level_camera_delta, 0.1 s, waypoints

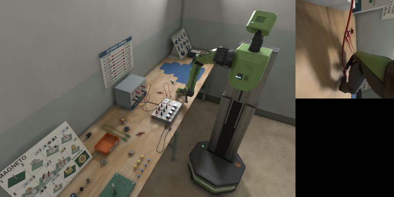R 317 1057 1453, 40 66 64, -85 -1 53, 12, tips 17 28 106, 17 67 108, 6 43 74, -10 40 66. Base. Camera 1059, -1 61 79, 100 1 0

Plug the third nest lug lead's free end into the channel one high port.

R500501501499500500497t501503501i500496500m500500500r500501500 B500500500
